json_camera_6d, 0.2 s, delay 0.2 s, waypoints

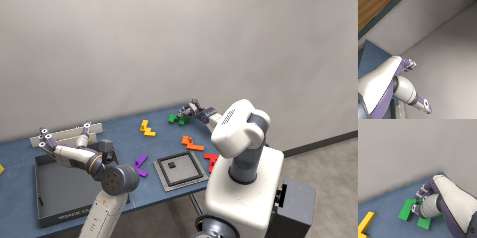R 1 -30 1828, -83 34 45, 15 -64 75, 2, tips 14 34 124, 16 58 126, 7 43 70, -10 40 62, -21 39 56. L -300 24 859, -32 -67 66, 94 -20 26, 96, tips 15 12 123, 21 -106 124, 4 -106 125, -13 -107 122, -28 -104 102. Camera 1220, 3 -76 -65
{"right": {"position": [0.001, -0.030, 1.828], "rotation": [-0.544, -0.690, -0.478, 0.153, -0.641, 0.752], "gripper": 0.002, "thumb": [0.014, 0.034, 0.124], "index": [0.016, 0.058, 0.126], "middle": [0.007, 0.043, 0.070], "ring": [-0.010, 0.040, 0.062], "little": [-0.021, 0.039, 0.056]}, "left": {"position": [-0.300, 0.024, 0.859], "rotation": [0.042, -0.712, -0.701, 0.945, -0.200, 0.260], "gripper": 0.096, "thumb": [0.015, 0.012, 0.123], "index": [0.021, -0.106, 0.124], "middle": [0.004, -0.106, 0.125], "ring": [-0.013, -0.107, 0.122], "little": [-0.028, -0.104, 0.102]}}

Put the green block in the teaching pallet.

{"right": {"position": [0.002, -0.057, 1.806], "rotation": [-0.543, -0.694, -0.474, 0.157, -0.638, 0.754], "gripper": 0.000, "thumb": [0.016, 0.042, 0.122], "index": [0.017, 0.050, 0.124], "middle": [0.007, 0.044, 0.066], "ring": [-0.010, 0.040, 0.059], "little": [-0.021, 0.040, 0.053]}, "left": {"position": [-0.300, 0.024, 0.859], "rotation": [0.044, -0.712, -0.701, 0.940, -0.209, 0.271], "gripper": 0.096, "thumb": [0.015, 0.012, 0.123], "index": [0.021, -0.106, 0.124], "middle": [0.004, -0.106, 0.125], "ring": [-0.013, -0.107, 0.122], "little": [-0.028, -0.104, 0.102]}}
